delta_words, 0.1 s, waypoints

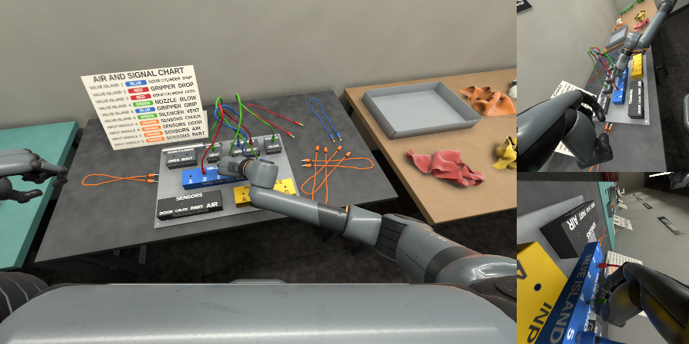R -103 624 427, -7 74 67, -99 -12 2, 6, tips 16 36 123, 24 58 124, 6 59 125, -13 53 121. L -472 406 216, -1 100 0, -65 -1 -76, 10, tips 18 -28 108, 26 -65 109, 6 -44 75, -13 -40 67. Base. Head 0 57. Camera 715, 0 84 54, 100 0 0

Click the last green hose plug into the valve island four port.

R down 6 close 6t507531485i498480490m500485492r499501500 L down 1 away 1 tipaway 0 open 1t500500500i500500500m500500500r500501500 B500500500
